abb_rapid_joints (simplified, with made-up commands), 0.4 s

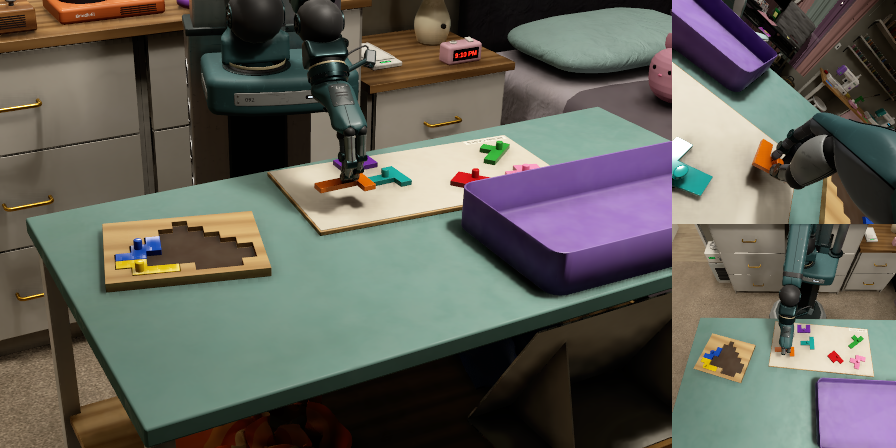R joints -6 20 110 13 0, 619 71 66, 0 0 -100, 99 10 0, 4, tips 15 38 124, 24 57 125, 6 57 125. Torso joints 485. Camera 2045 -248 712, -87 18 -45, 20 98 1
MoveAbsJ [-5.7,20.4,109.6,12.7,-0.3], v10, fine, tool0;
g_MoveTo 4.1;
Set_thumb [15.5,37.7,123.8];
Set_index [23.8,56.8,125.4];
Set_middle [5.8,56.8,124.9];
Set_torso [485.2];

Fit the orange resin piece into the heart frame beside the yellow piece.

MoveAbsJ [3.5,26.6,98.1,18.4,-0.4], v300, fine, tool0;
g_MoveTo 0.0;
Set_thumb [16.2,44.8,121.5];
Set_index [23.2,53.4,124.1];
Set_middle [5.7,53.8,123.4];
